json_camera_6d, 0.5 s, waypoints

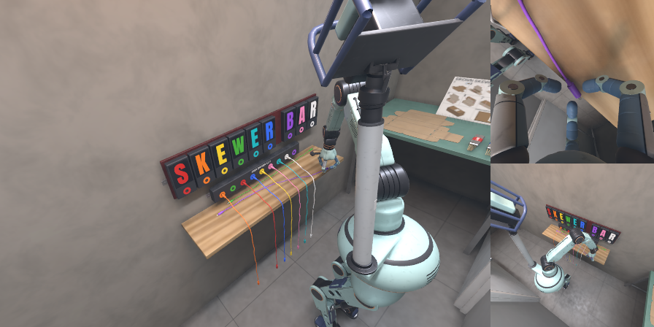R 489 33 1379, 11 82 56, 55 -52 65, 35, tips 0 -26 132, 22 13 133, -22 12 132. Base. Camera 1661, -10 -82 -56
{"arm": {"position": [0.489, 0.033, 1.379], "rotation": [-0.830, -0.241, 0.503, 0.548, -0.522, 0.654], "gripper": 0.035, "thumb": [0.000, -0.026, 0.132], "index": [0.022, 0.013, 0.133], "middle": [-0.022, 0.012, 0.132]}, "base": [0.000, 0.000, 0.000]}

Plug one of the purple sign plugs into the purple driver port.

{"arm": {"position": [0.486, 0.022, 1.369], "rotation": [-0.688, -0.429, 0.586, 0.722, -0.486, 0.492], "gripper": 0.035, "thumb": [0.000, -0.026, 0.132], "index": [0.023, 0.013, 0.133], "middle": [-0.022, 0.013, 0.132]}, "base": [0.000, 0.000, 0.000]}
